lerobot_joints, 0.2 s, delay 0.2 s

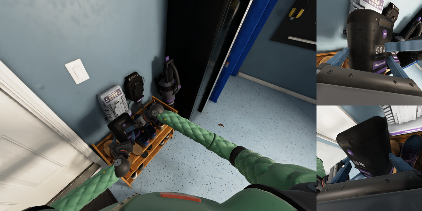R joints 26 25 -54 109 -111 58 -6, 583 133 385, -5 80 -59, 83 -29 -47, 110. L joints -8 41 -47 129 -51 -64 -87, 521 181 365, 95 8 -29, 14 -97 21, 110. Torso joints 789. Camera 138 -4 1085, 65 -6 -76, -8 -100 0
{"right_j1.pos": 25.8, "right_j2.pos": 25.1, "right_j3.pos": -54.2, "right_j4.pos": 108.8, "right_j5.pos": -111.2, "right_j6.pos": 58.4, "right_j7.pos": -5.8, "right_grip.pos": 100, "left_j1.pos": -7.8, "left_j2.pos": 41.0, "left_j3.pos": -47.2, "left_j4.pos": 128.5, "left_j5.pos": -50.7, "left_j6.pos": -63.8, "left_j7.pos": -87.3, "left_grip.pos": 100, "t1.pos": 789.4}

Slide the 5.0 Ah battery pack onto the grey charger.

{"right_j1.pos": 25.4, "right_j2.pos": 24.1, "right_j3.pos": -52.6, "right_j4.pos": 106.9, "right_j5.pos": -103.5, "right_j6.pos": 54.8, "right_j7.pos": -16.5, "right_grip.pos": 100, "left_j1.pos": -4.5, "left_j2.pos": 40.9, "left_j3.pos": -48.1, "left_j4.pos": 126.0, "left_j5.pos": -55.9, "left_j6.pos": -59.3, "left_j7.pos": -87.9, "left_grip.pos": 100, "t1.pos": 790.1}
